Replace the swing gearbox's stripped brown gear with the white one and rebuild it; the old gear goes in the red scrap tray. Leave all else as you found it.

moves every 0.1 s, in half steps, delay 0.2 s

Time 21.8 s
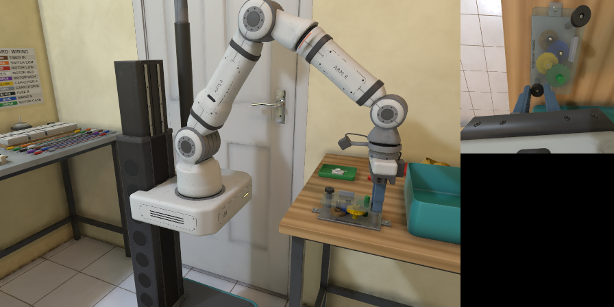C517 R586590425500600500531500595023e521481465

R500500500500412500500
R500500500502390499500
R500500500502386499500
R500500500502386499500
R500500500502386499500
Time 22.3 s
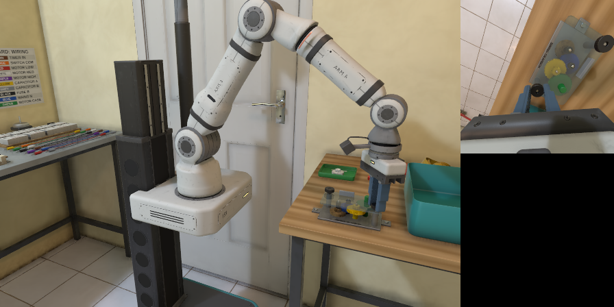C517 R586590425500600499468500595023e521481465

R500500500502386499500
R501500502502386499500
R501500502502386499500
R501500502502386499500
R501500502502386499500
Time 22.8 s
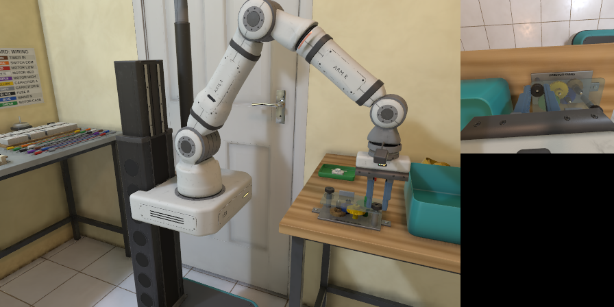C517 R587590425500600499402500520023e521481465

R501500502500386500500
R500500500500386500500
R498500501500386500500
R498500501502386499500
R498500501502386499500
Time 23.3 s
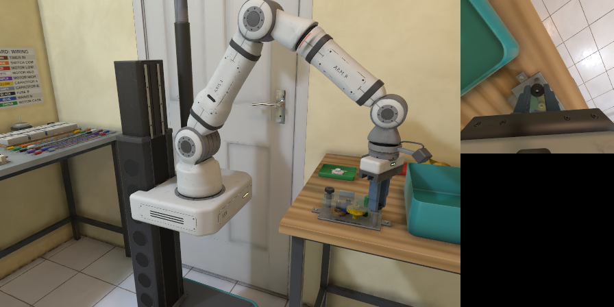C517 R587590425500600499433500426023e521481465

R498500501502386499500
R498500501502386499500
R498500501502388499500
R498500501502388499500
R498500501502386499500
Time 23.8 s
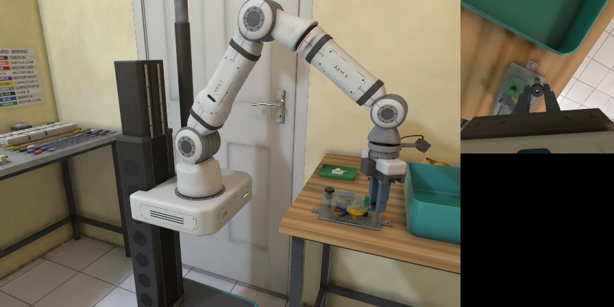C517 R587590425500600499531499405023e521481465

R498500501502386499500
R500500500500386500500
R500500500500386500500
R500500500500386500500
R500500500500386500500
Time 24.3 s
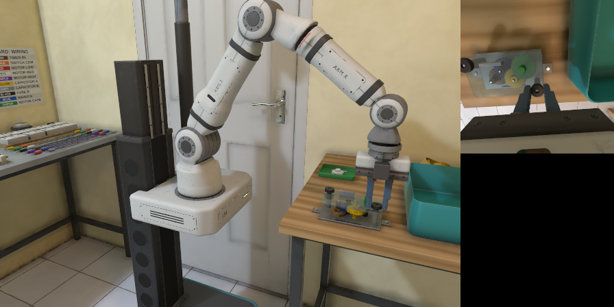C517 R587590425500600500598500478023e521481465

R500500500500386500500
R500500500500394500500
R500500500500432500500
R500500500500474500500
hold
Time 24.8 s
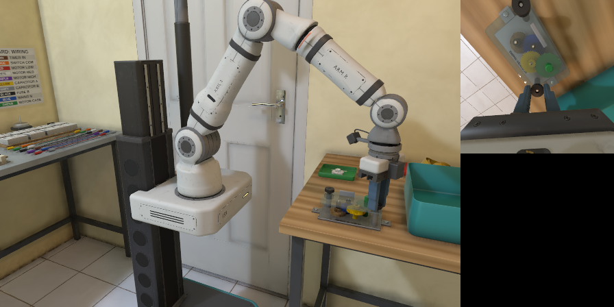C517 R587590425500600500572500569023e521481465

hold
R500500500500500500510
R500500500500500500506
hold
hold
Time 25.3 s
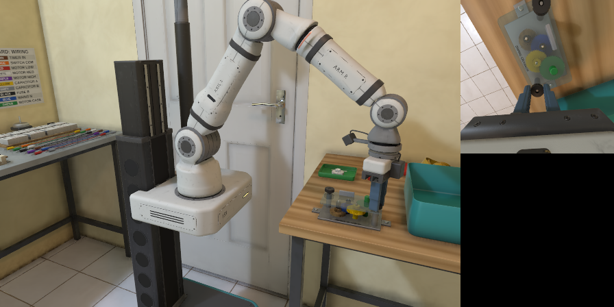C517 R587590425500600500569500573032e521481465

R500498500500508500500
R500498500500546500500
R500500500500588500500
R500500500500610500500
R500500500500614500500
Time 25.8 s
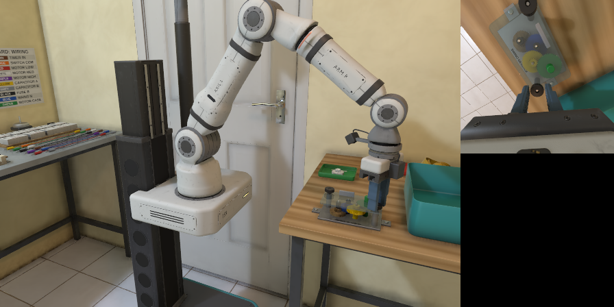C517 R587590425500600500588500547029e521481465

R498498501500614500500
R498500501501614502500
R500500500501614502500
R500500500498612501500
R500498500498612501500
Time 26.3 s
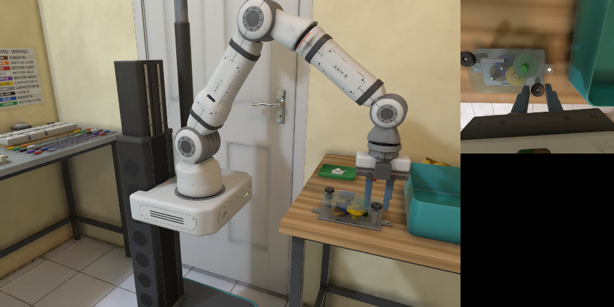C517 R586590425500600500585500447029e521481465

R501498502500614500500
R500500500500614500500
R500500500500614500500
R500500500500614500500
R500500500501614502500
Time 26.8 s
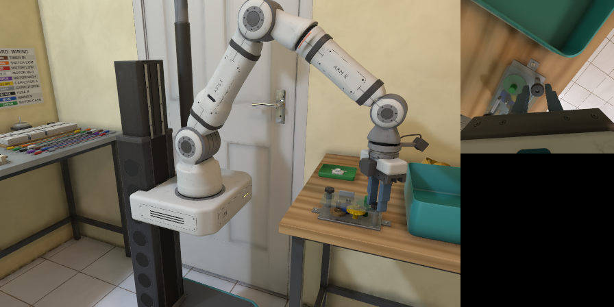C517 R587590426500600500497500400029e520481465

R500500500501614502500
R500500500500614500500
R500500500500614500500
R498498501500614500500
R500500500498614501500
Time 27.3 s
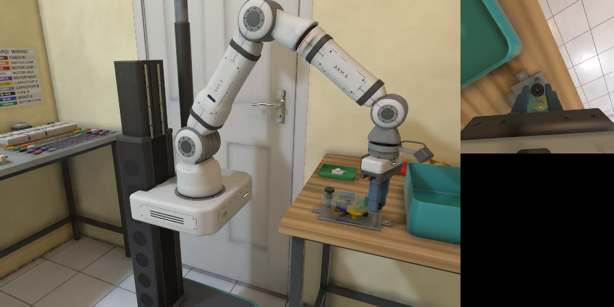C517 R587590426500600500412500452029e521481465

R500500500498612501500
R500500500500612500500
R500498500500614500500
R500498500500614500500
R500500500500614500500
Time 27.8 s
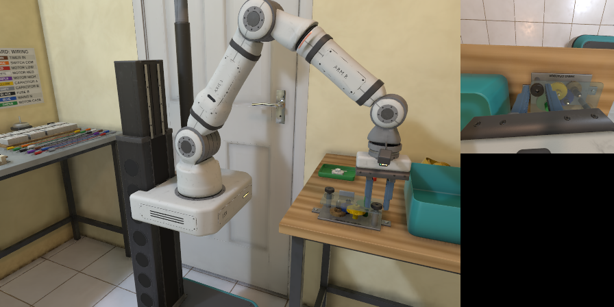C517 R587590425500600500414500551029e521481465

R500500500500614500500
R498500501500614500500
R500500500500614500500
R500500500501606502500
R500500500501566502500
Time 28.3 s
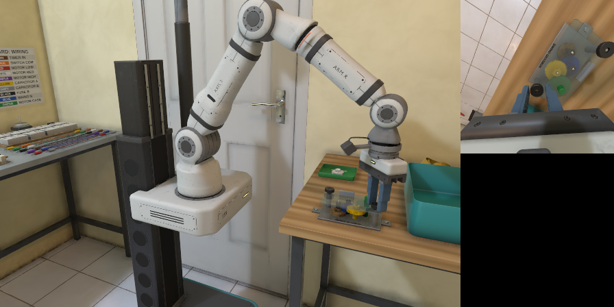C517 R587590426500600500501500600029e520481465

R500500500498526501500
hold
hold
R500498500500498500471
hold
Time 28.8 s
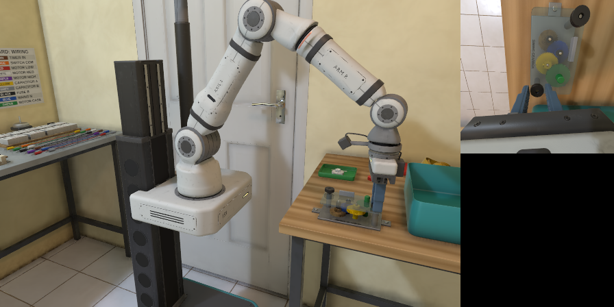C517 R587590425500600500531500595029e521481465

hold
hold
hold
hold
R500500500500492500500
R500500500502454499500
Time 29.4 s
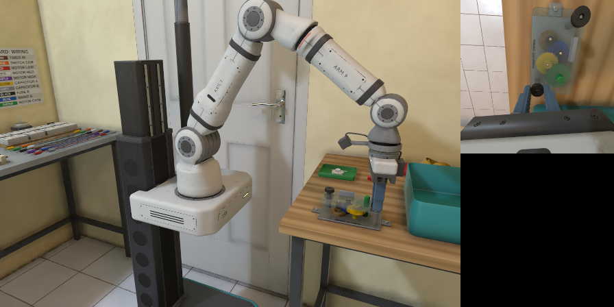C517 R587590425500600500531500595023e521481465

R500500500502412499500
R500500500502392499500
R501500502502388499500
R501500502502386499500
R501500502502386499500
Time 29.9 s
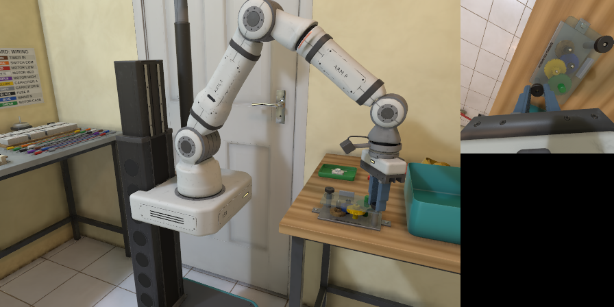C517 R587590425500600499468501595023e521481465

R501500502502386499500
R501500502502386501500
R501500502502386501500
R499500502502386501500
R499500502502386501500
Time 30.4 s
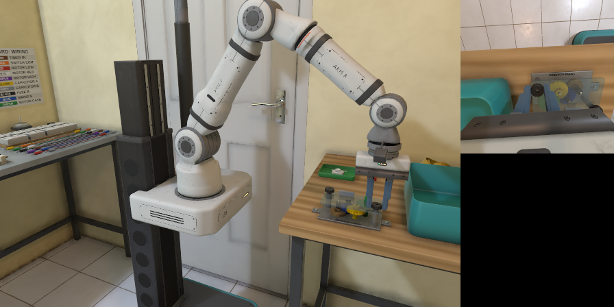C517 R587590425501600499402501520023e520481465

R499500502502386501500
R499500502502386501500
R499500502501386502500
R499500502500388500500
R499500502500388500500
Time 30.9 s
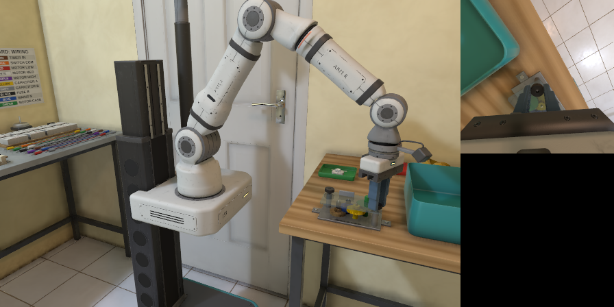C517 R587590425500600500433500425023e520481465

R498500501500386500500
R498500501500386500500
R498500501500386500500
R498500501500386500500
R498500501500386500500
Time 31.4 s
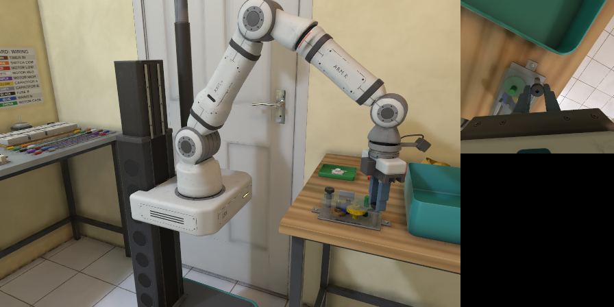C517 R587590425500600500530500405023e520481465

R498500501502386499500
R498500501502386499500
R498500501500386500500
R500500500500386500500
R500500500500386500500
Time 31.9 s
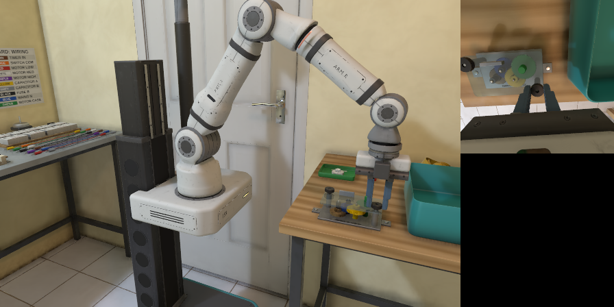C517 R587590425500600500598500478023e520481465

R500500500502386499500
R500500500502394499500
R500500500500434500500
R500500500500474500500
hold
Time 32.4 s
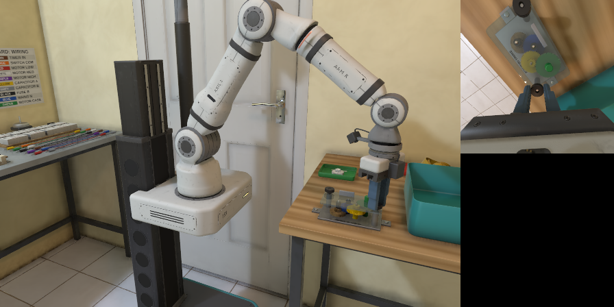C517 R587590425500600500572500569023e521481465

hold
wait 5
R500500500500500500510
R500500500500500500506
hold
hold
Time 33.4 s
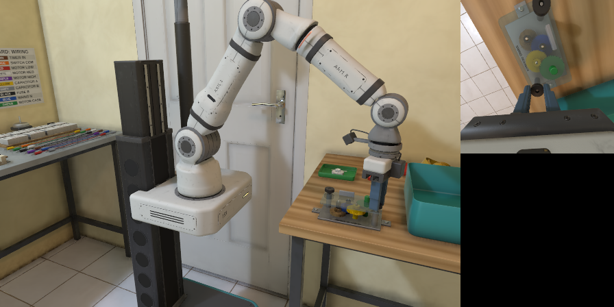C517 R587590425500600500568500573031e521481465

hold
hold
R500500500500526500500
R500500500500570500500
R500500500500602500500
R500500500500612500500
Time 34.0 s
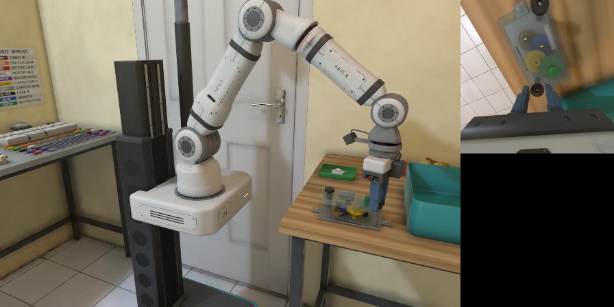C517 R587590425500600500578500563029e521481465

R500500500500614500500
R500500500498614501500
R498498501498614501500
R500498500500612500500
R500500500500614500500
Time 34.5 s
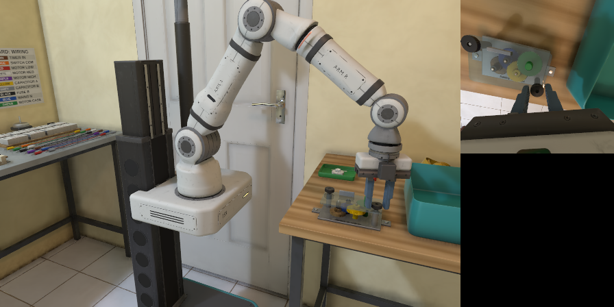C517 R587590425500600500594500466029e520481465

R500500500501614502500
R500500500501614502500
R500500500500614500500
R500500500500614500500
R498498501500612500500
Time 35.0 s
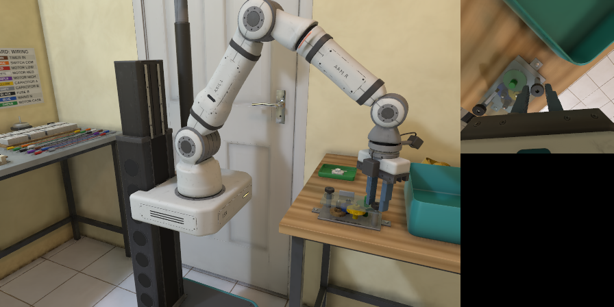C517 R587590425500600500518500402029e521481465

R500500500500612500500
R500500500499614502500
R500500500501614502500
R500500500500614500500
R498500501500614500500
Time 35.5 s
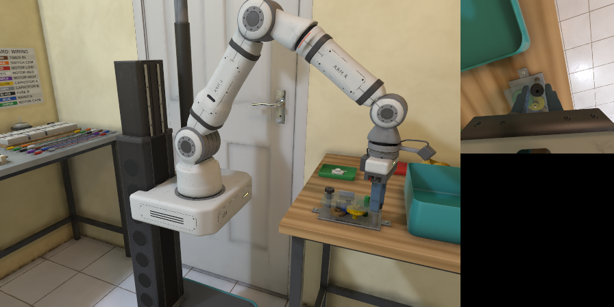C517 R587590425500600500424500435029e521481465

R500498500498614501500
R500498500498614501500
R500500500500614500500
R500500500500614500500
R500500500500614500500
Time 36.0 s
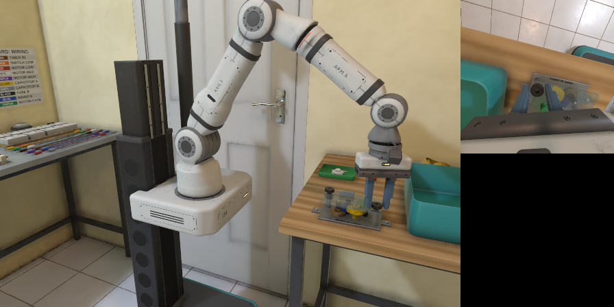C517 R587590425500600500405500533029e521481465

R500500500500612500500
R500500500500612500500
R500500500500614500500
R500498500498614501500
R500498500498590501500
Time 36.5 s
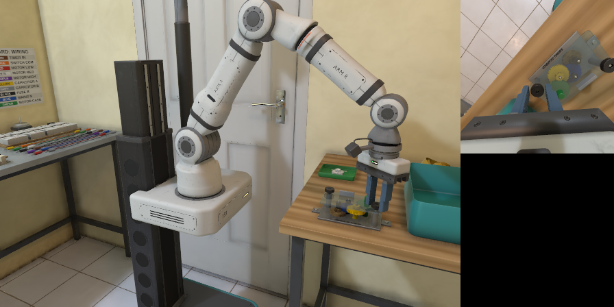C517 R587590425500600500480500598029e521481465

R500500500500544500500
hold
hold
R500498500500500500500
hold
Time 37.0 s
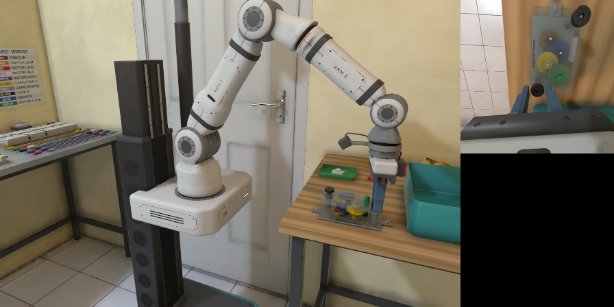C517 R587590425500600500531500595029e521481465

hold
R500500500500500500470
hold
hold
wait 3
R498500501500474500500
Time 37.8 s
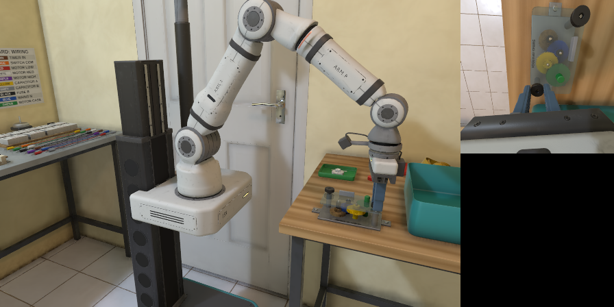C517 R587590425500600500531500595024e521481465

R498500501500430500500
R498500501500400500500
R498500501500388500500
R498500501500386500500
R498500501500386500500
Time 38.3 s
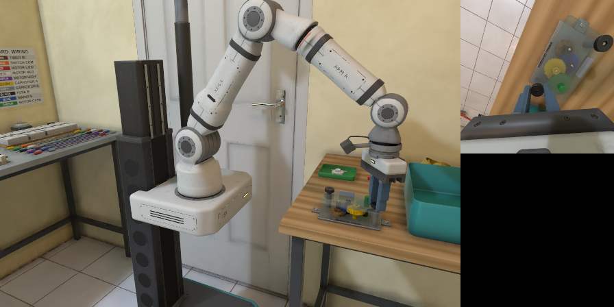C517 R587590425500600500469500595023e521481465

R498500501502386499500
R500500500502386499500
R500500500502386499500
R500500500500386500500
R500500500502386499500
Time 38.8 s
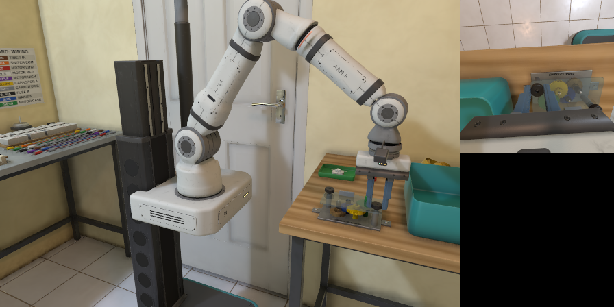C517 R587590425500600500402500520023e521481465

R500500500502386499500
R500498500500386500500
R500498500500386500500
R500498500502386499500
R500498500502386499500
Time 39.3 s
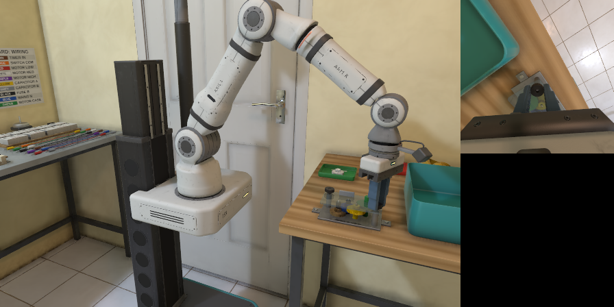C517 R587590425500600500433499426023e521481465

R500498500501386498500
R500498500501386498500
R500498500502386499500
R500498500502386499500
R500498500502386499500
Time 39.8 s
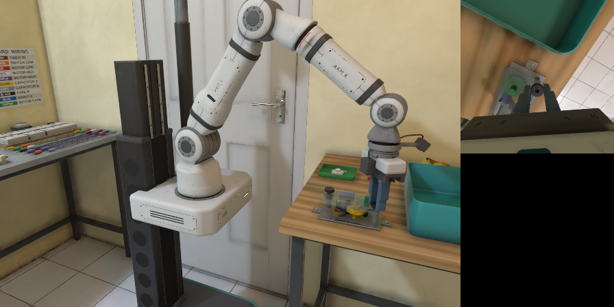C517 R587590425500600499531499405023e520481465

R500498500502388499500
R500498500502388499500
R500498500502386499500
R500498500500386500500
R500498500500386500500
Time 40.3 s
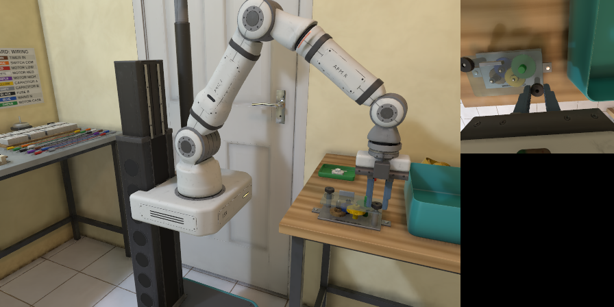C517 R587590425501600500598499478023e520481465

R500498500500386500500
R500498500500386500500
R498498501500410500500
R498498501500454500500
hold
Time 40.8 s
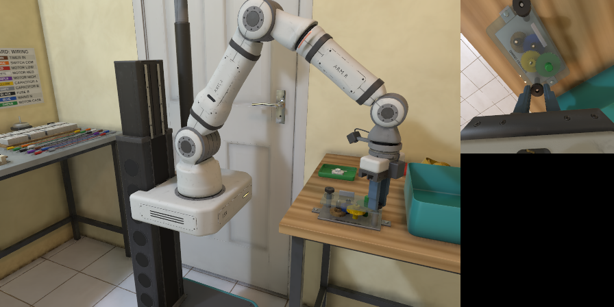C517 R587589425500600500573500569023e520481465

hold
R498498501500500500510
R498498501500500500506
hold
hold
R500500500500508500500
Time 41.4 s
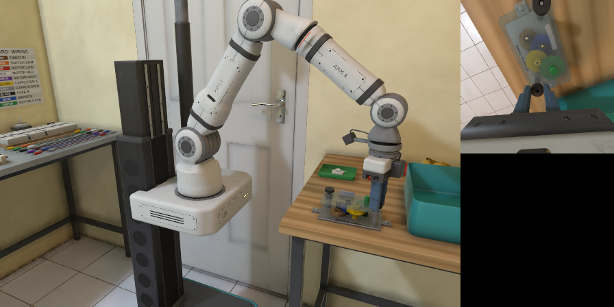C517 R587589425500600500568500573029e520481465

R500500500500548500500
R500500500500590500500
R500500500501608502500
R500500500501612502500
R500500500500614500500
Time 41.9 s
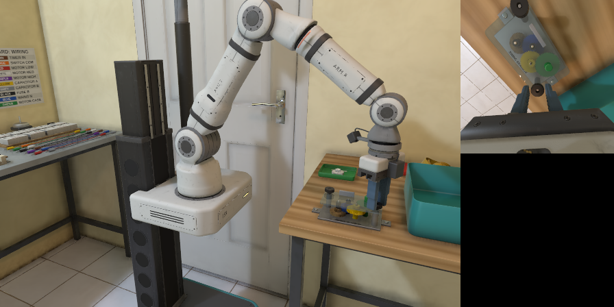C517 R586589425500600500593500537029e520481465

R500498500498614501500
R500498500498614501500
R500500500500614500500
R500500500500614500500
R500500500501614502500
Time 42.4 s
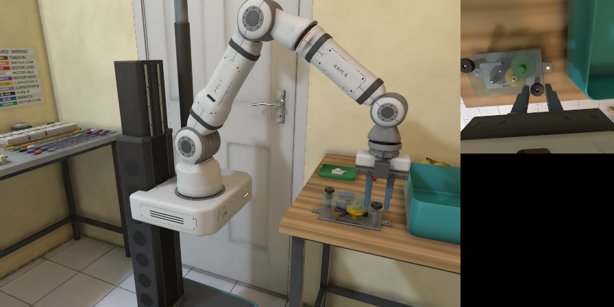C517 R587589425500600500579500439029e520481465

R501500502501614502500
R500500500500614500500
R500500500500612500500
R500500500500612500500
R500500500500614500500
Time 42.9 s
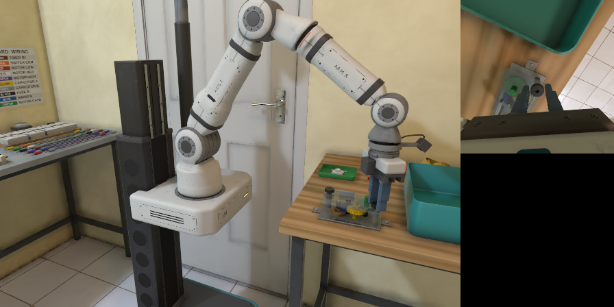C517 R587589425500600500487500401029e520481465

R500498500498614501500
R500498500501614502500
R500500500500614500500
R498500501500614500500
R498498501500614500500
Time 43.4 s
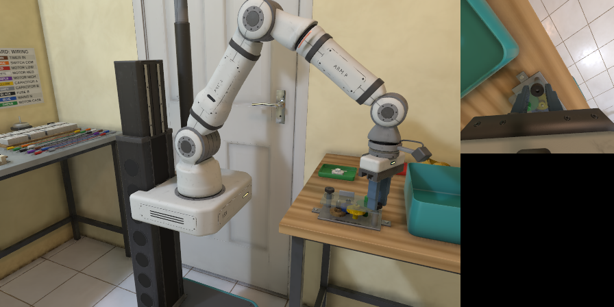C517 R587589425500600500408500461029e521481465

R500500500500614500500
R500500500500614500500
R500500500501614502500
R500498500501614502500
R500500500498612501500
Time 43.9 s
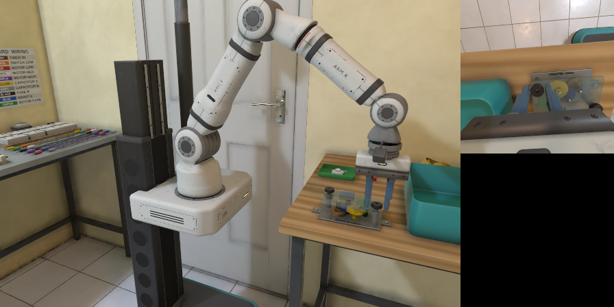C517 R587589425500600500420500560029e520481465

R500500500498612501500
R500500500500614500500
R500500500500606500500
R500498500500568500500
hold
